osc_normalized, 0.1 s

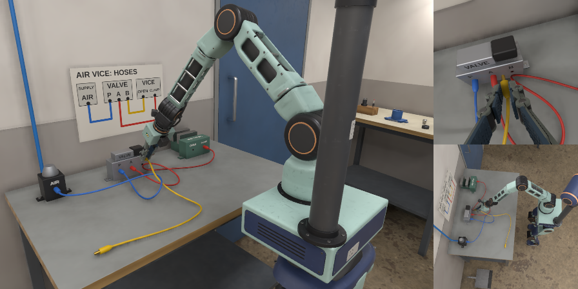R 708 59 103, 63 3 -77, 4 -100 0, 15. Base. Camera -303 623 540, 69 -65 -32, -68 -73 1

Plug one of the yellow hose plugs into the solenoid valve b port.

[0.012, -0.029, -0.054, -0.001, -0.003, -0.024, 1.00, 0.000, 0.000, 0.000]
